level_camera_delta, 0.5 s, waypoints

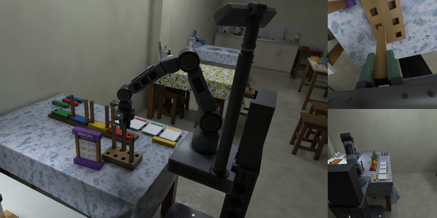R -153 606 1048, 0 100 0, 52 0 86, 17. Base. Camera 839, 3 42 91, 100 -8 0

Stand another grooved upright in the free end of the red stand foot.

R501502580500568499483 B500500500
